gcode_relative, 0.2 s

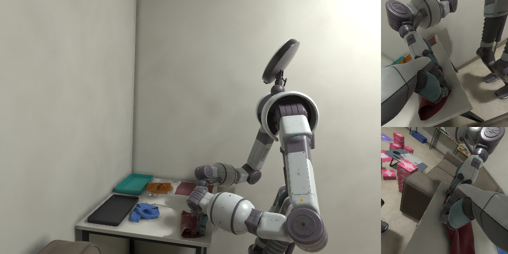R 380 91 18, 0 2 -100, 0 100 2, 0, tips 21 55 150, 30 67 153, 6 68 152. L 370 216 19, 0 -4 -100, -6 100 -4, 0, tips 22 -54 150, 29 -67 153, 6 -67 153. Base. Camera 266 1400 704, 16 -98 -14, -98 -17 6

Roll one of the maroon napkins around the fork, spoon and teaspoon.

T1 G91 G1 X0.8 Y0.1 Z0.3
T1 M100 (thumb) -0.1 1.2 -0.6
T1 M100 (index) 0.8 -1.4 0.3
T1 M100 (middle) 0.5 -1.5 0.3
T2 M100 (thumb) -0.2 -1.8 -0.2
T2 M100 (index) 0.3 1.9 -0.6
T2 M100 (middle) 0.8 1.1 -0.1
